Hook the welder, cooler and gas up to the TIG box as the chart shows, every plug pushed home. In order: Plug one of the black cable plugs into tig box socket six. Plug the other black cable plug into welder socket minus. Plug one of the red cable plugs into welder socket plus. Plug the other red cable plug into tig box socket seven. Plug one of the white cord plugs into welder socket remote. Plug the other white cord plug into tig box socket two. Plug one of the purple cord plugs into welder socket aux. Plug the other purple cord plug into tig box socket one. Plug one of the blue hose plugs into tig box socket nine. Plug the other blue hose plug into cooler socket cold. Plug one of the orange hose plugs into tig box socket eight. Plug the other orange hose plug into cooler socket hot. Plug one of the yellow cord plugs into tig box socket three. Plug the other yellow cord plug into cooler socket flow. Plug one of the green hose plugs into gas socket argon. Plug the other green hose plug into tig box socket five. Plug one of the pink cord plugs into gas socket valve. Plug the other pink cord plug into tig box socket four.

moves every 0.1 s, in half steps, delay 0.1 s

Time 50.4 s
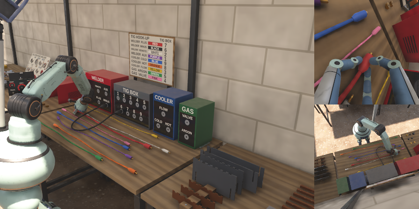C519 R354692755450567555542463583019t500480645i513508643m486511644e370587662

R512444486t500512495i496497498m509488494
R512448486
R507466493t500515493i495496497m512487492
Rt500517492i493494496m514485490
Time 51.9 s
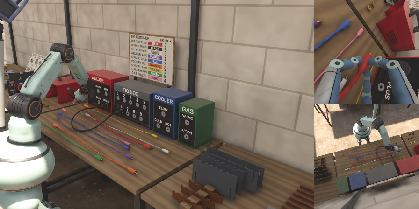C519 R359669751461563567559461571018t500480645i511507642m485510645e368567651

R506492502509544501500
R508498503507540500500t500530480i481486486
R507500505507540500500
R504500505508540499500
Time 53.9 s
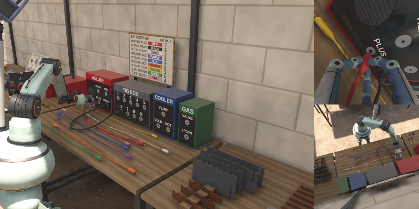C519 R379681768566540564575454452018t500480645i511506643m485510645e344592669

R500500500
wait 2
R503498510500508500500t499529482i487488491m526471472
R506500516500512500500
R505502513500508500500
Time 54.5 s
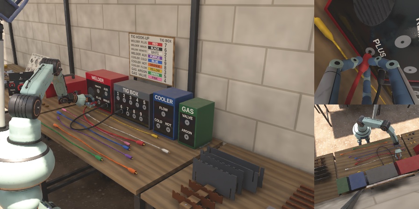C519 R380681769567540563574454450018t500480645i511506643m485510645e344593670

R505504506t499529482i488489492m526470472
R506502502
R506502502
R507498505498502503500
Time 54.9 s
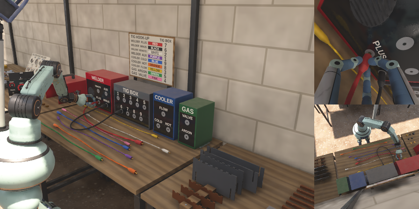C519 R381682771569540560572454448018t500480645i511506643m485510645e344596670

R507498507
R512500511498500503500t499529481i489489492
R515502513
R518502515
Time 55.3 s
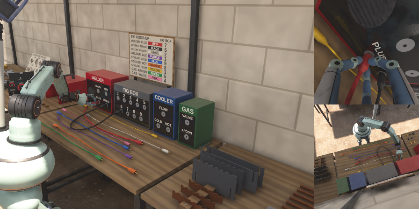C519 R382681772569542560573454448018t500480645i511506643m485510645e344596670

R522504518t499529481i491489494
R523504519
R521504515t500527485i475485479m532482475
hold
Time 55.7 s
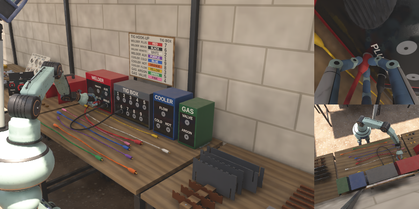C519 R384681773568542560573455449018t500480644i512505643m484509645e345598671

hold
hold
hold
Ri478487482m525478477
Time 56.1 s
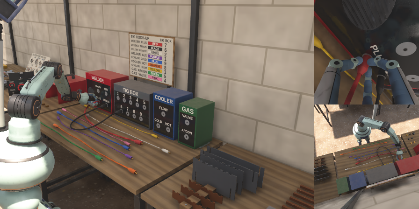C519 R385681774568542560573455449014t500481644i509505641m490513643e346598671

R512516501t500522487i481491486m517482484
Rm514484486
Rt500520488
R513514499
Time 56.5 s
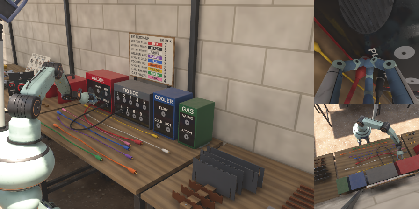C519 R385680776568542560573455449001t500488642i505498637m502508637e346598671

R508508499
R503502500i482493487m514485486
R501500498498502499500t500514491i490498494m506490493
Rt500498499i507507504m490500504
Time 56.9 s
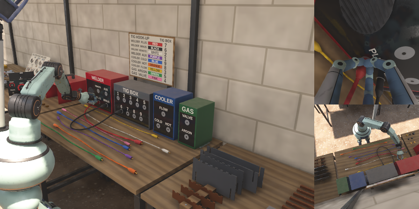C519 R385680776568542560573455449001t500488643i505497638m502508638e345598671

Rt500486503i519514508m477507508
Rt500484504i520515509m476508508
Rt500486504i515513506m476507508
Rt500494502m478504506
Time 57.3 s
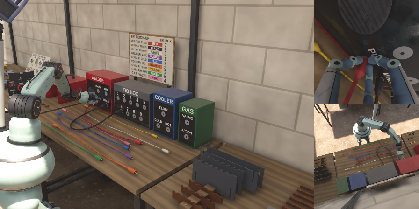C519 R385679775569542559573455448023t500477645i518508644m491513642e345598671

Rm485502502
Ri503504501m497499500
R500498500i504504502m503498499
R497496498m505497499
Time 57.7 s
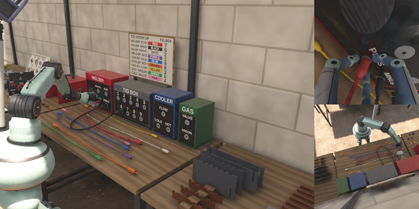C519 R385680775569542559573454449043t500471647i522512645m470517647e345598671

R483486486i505504502
R469470468m502499500
R464448443500506500500i501500500
R471436423499512502500i499499500
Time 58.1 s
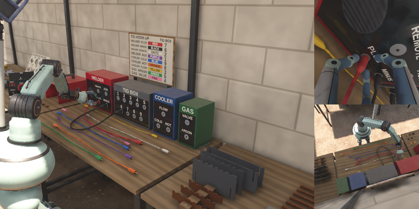C519 R381676772569542560573454449043t500471647i526516647m474514647e343592669

R504450407497522505500
R539472400494532505500t500502499i498498499m501500499
R563490400494536505500t500501500m501500500
R571500403497536505500t500501500
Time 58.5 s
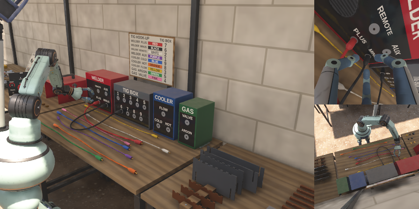C519 R382666752575545548565455439042t500471647i525515647m475514647e342576662

R575506401497538505500
R574508403497538508500i499500500
R574506403497538508500
R574508403498538506500
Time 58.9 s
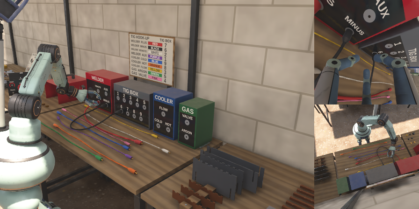C519 R397667731583549526549457425040t500472647i525514646m476514647e349570657

R574508405498538506500
R574506405498538506500
R574506405500538507500
R575508401500538507500
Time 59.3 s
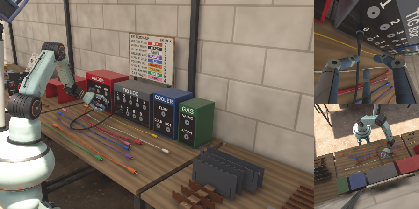C519 R414668709584554502529458414039t500472647i524514646m476514647e357566653

R572506404500536507500
R574506405500536507500
R574506405500538507500
R574506405501538506500
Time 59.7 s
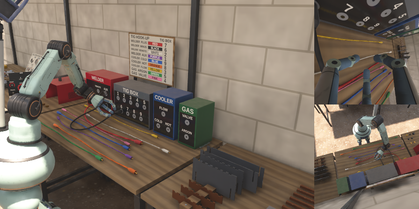C519 R430670687578559480507460409039t500472647i524514646m476514647e368564648

R574506405503536507500
R574508405503536507500
R574508405504536505500
R573512407504534505500
